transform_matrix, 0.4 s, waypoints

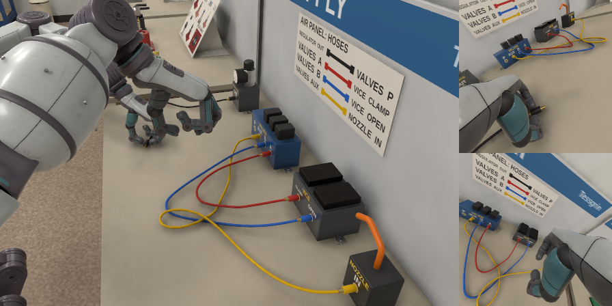R 680 -378 285, 0 0 -100, 95 -31 0, 14, tips 24 34 133, 26 82 135, 8 54 93. L 665 76 1, -9 -15 -98, -87 49 0, 7, tips 24 -38 133, 26 -77 135, 9 -54 93. Base. Camera 515 -1000 678, 31 77 -56, 92 -38 -1
right matrix: 0.315 0.949 -0.001 0.680 0.949 -0.315 -0.002 -0.378 -0.002 0.000 -1.000 0.285; gripper: 0.014; thumb: 0.024 0.034 0.133; index: 0.026 0.082 0.135; middle: 0.008 0.054 0.093
left matrix: -0.481 -0.872 -0.086 0.665 -0.859 0.489 -0.150 0.076 0.173 0.002 -0.985 0.001; gripper: 0.007; thumb: 0.024 -0.038 0.133; index: 0.026 -0.077 0.135; middle: 0.009 -0.054 0.093
base: 0.000 0.000 0.000

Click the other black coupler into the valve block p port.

right matrix: 0.315 0.949 -0.001 0.681 0.949 -0.315 -0.002 -0.378 -0.002 0.000 -1.000 0.285
left matrix: -0.490 -0.868 -0.080 0.665 -0.855 0.497 -0.152 0.076 0.172 -0.007 -0.985 -0.001; gripper: 0.000; thumb: 0.024 -0.043 0.133; index: 0.027 -0.070 0.135
